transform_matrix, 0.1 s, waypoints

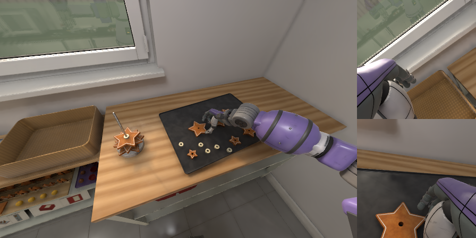R 513 -194 42, 3 41 -91, 100 -8 0, 45, tips 14 6 121, 15 88 122, 7 44 74, -10 40 66. L 440 447 345, 0 0 -100, -99 -17 0, 96, tips 15 12 123, 21 -106 124, 4 -106 125, -13 -107 122. Base. Camera 141 -10 508, 68 -9 -73, -13 -99 0
right matrix: 0.073 0.997 0.035 0.513 0.910 -0.081 0.407 -0.194 0.409 0.002 -0.913 0.042; gripper: 0.045; thumb: 0.014 0.006 0.121; index: 0.015 0.088 0.122; middle: 0.007 0.044 0.074; ring: -0.010 0.040 0.066
left matrix: 0.172 -0.985 0.002 0.440 -0.985 -0.172 -0.005 0.447 0.005 -0.001 -1.000 0.345; gripper: 0.096; thumb: 0.015 0.012 0.123; index: 0.021 -0.106 0.124; middle: 0.004 -0.106 0.125; ring: -0.013 -0.107 0.122
base: 0.000 0.000 0.000

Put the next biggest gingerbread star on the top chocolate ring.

right matrix: 0.066 0.997 0.032 0.519 0.911 -0.073 0.406 -0.182 0.407 0.003 -0.913 0.029; thumb: 0.015 0.006 0.121; index: 0.015 0.088 0.121
left matrix: 0.172 -0.985 0.002 0.440 -0.985 -0.172 -0.005 0.448 0.006 -0.001 -1.000 0.345
